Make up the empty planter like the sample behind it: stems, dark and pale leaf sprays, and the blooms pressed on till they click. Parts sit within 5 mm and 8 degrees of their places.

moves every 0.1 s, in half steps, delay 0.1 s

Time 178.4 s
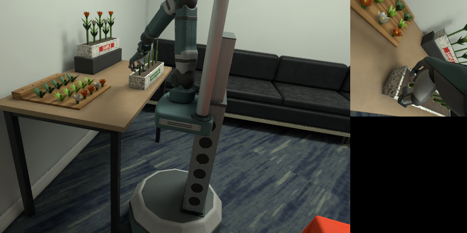C524 R455598617527595515413517546022t517521606i517572607m507544574e511491542

R503526514
R502526508
R502522502
R500516500
R501510494
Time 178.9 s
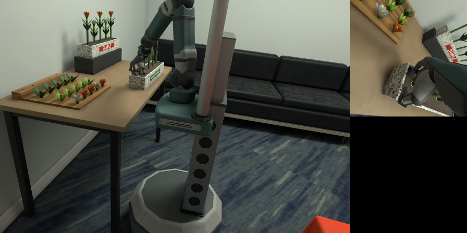C524 R455604619527595515414517548022t517521606i517572607m507544574e508492546

R500504490500498500500
R501500485
R500500482500498500500
R499500476500496500500
R499502469500494498500
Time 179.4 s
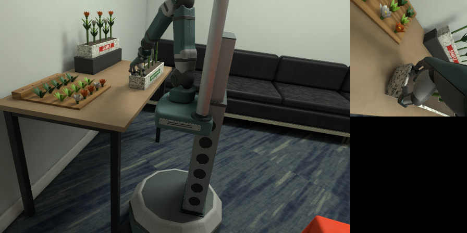C524 R456605617526595515413516547023t517521606i516575608m507544574e509492545

R500506461500494498500i501496499
R498506455498492498500
R498506453497490497500i502492498
R497510451497490497500i502489497
R496510456499490496500i502488496
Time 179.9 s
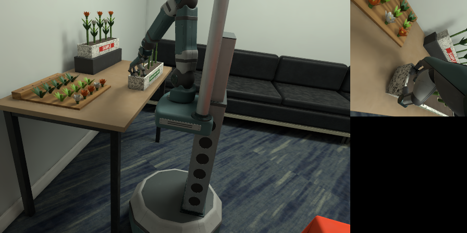C524 R456604610525595516412516544026t517521606i515579609m507544574e512491540

R500508463497490497500i502488496
R499510467497492495500i503486495
Ri503485495
hold
hold
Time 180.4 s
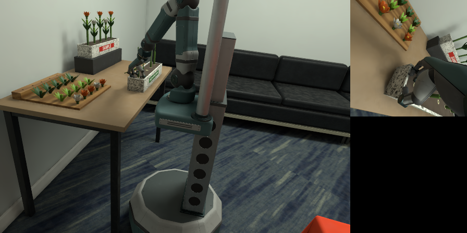C524 R455605606525595517410516541022t517521606i517573607m507544574e513491539

R502504489
hold
hold
Ri501494498
Ri501495498
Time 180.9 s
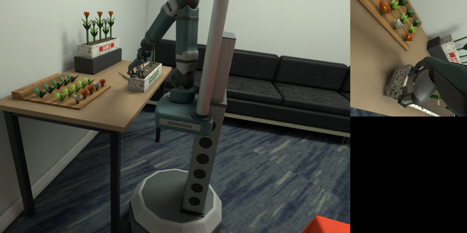C524 R455605606525595517410517541021t517521606i517570607m507544574e513491539

hold
Ri501497499
hold
Ri501498500
Ri501499500
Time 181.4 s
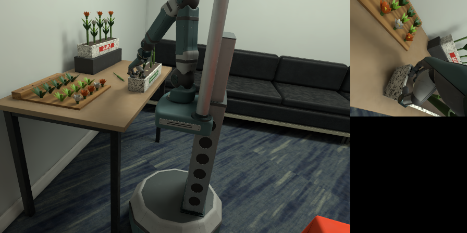C524 R455605605525595517410517541020t517521606i517569606m507544574e513491539

hold
Ri500501500
hold
Ri500502501
Ri500502501
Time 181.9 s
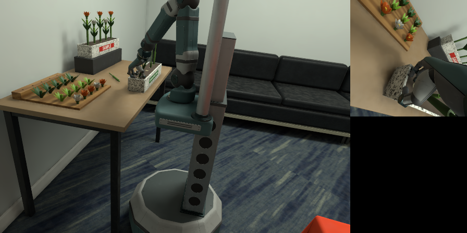C524 R455605605525595517410517540020t517521606i517569606m507544574e513491539

Ri500503502
hold
Ri500504502
R500504498
Ri500505502
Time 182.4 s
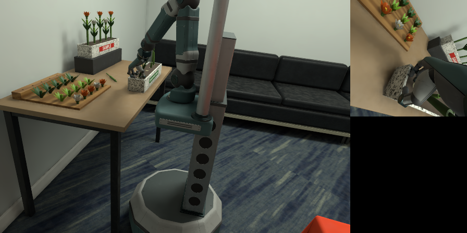C524 R455605605525595517410517540021t517521606i517570607m507544574e513491538

hold
hold
Ri500505502
hold
Ri499505502
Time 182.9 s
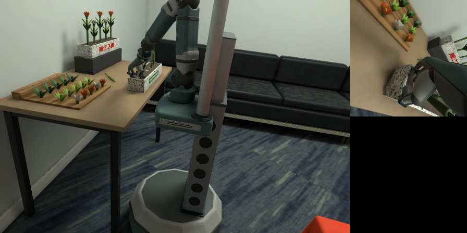C524 R455605605525595517410517540021t517521606i517571607m507544574e514491538

hold
Ri499505502
hold
hold
Ri500504503
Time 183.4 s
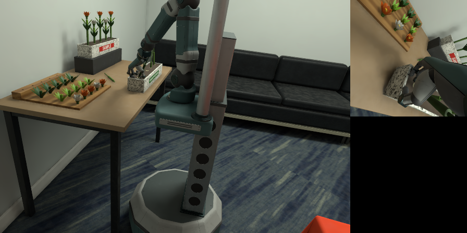C524 R455605605525595517410517540022t517521606i517573607m507544574e514491538

hold
hold
Ri500500501
Ri500499500
hold
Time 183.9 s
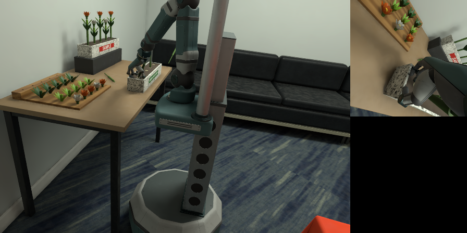C524 R455605605525595517410517540024t517521606i516575609m507544574e513491539

Ri500499499
Ri500498499
hold
Ri501498500
hold
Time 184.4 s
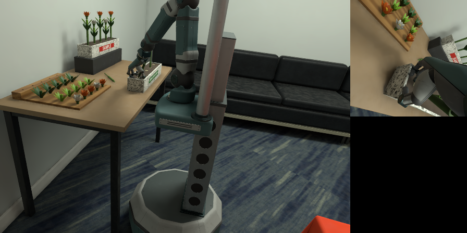C524 R455605605526595517410517540023t517521606i516574608m507544574e513491539

Ri501497499
Ri500497499
hold
hold
hold
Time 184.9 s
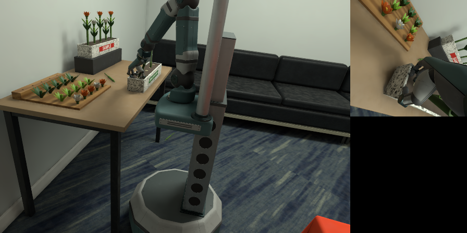C524 R455605605526595517410517540022t517521606i517573608m507544574e513491539

R500496502502498500500
R501490506504496499500
R505488505505490497500
R509488502508482492500i500501500
R511490502512474487500
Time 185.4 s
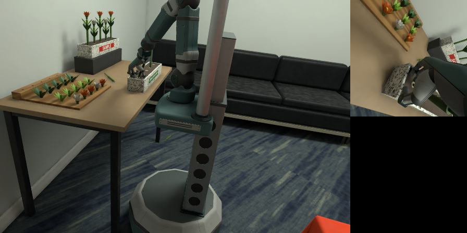C524 R456603606527594521408518536021t517521606i517571607m507544574e515491537

R511490502513468485500
R509490502513466485500
R509490504513466485500
R509492504513466485500
R507494505513468487500
